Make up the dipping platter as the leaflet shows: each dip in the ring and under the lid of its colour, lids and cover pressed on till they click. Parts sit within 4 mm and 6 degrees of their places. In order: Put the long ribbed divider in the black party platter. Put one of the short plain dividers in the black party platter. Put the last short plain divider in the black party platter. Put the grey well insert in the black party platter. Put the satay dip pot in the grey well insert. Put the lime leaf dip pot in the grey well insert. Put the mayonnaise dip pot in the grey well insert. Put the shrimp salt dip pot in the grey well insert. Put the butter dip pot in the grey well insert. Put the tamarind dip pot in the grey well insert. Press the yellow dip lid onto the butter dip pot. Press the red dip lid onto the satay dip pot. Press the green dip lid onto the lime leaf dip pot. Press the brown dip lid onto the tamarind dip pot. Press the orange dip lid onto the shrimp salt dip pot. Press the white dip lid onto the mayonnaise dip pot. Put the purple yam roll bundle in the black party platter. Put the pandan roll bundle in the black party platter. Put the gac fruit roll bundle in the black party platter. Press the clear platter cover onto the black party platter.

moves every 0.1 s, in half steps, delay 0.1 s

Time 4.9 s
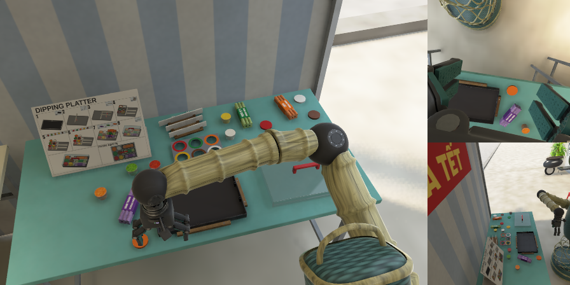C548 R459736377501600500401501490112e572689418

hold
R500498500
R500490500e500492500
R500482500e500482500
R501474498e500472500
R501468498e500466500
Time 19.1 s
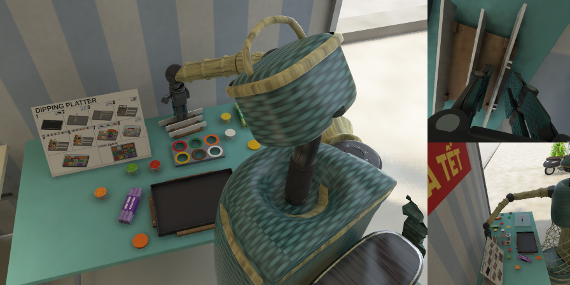C548 R454800568500600500460500592030e550694513

R500500500
hold
hold
hold
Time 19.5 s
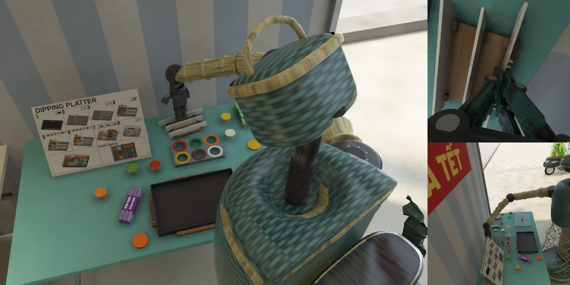C548 R455800568501600500460500592003e550694513

R501494498
R501468498
R500436496500502500500
R503406477500510500500
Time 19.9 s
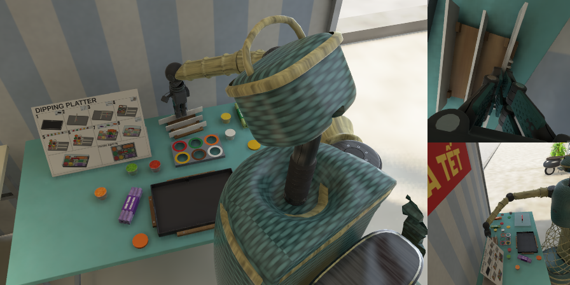C548 R455793568500600500461500592003e553690514

R506398453500522500500
R512416421498536499500
R517444391498550499500
R519470376498558499500
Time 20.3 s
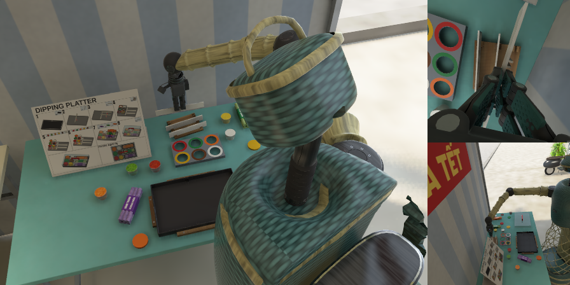C548 R457777555500600501481499598003e561678516

R520486373496558500500e542470502
R520496368496560500500e534478501
R519500370496560499500e526482500
R519500370498560499500
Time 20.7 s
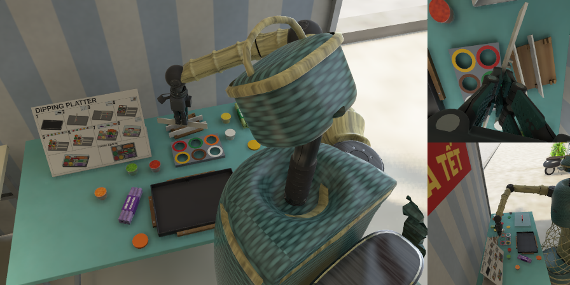C548 R461774528500600501525499597003e571670516

R520500368498562499500
R521502366498562499500
R519500370496560499500
R519502370496560499500e487496499
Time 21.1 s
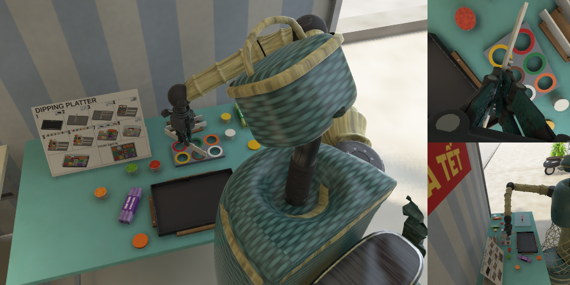C548 R465774499500600501565499576003e573665516

R519502370498560499500e483502500
R520506368498560499500e478504500
R519510376498556499500
R513518406498544499500
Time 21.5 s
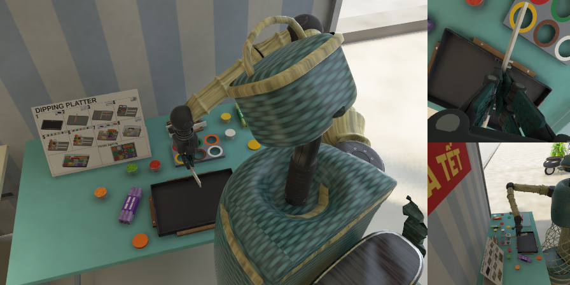C548 R470775472500600501592500540003e570665515

R509524439498528499500
R505520470498514499500
hold
hold
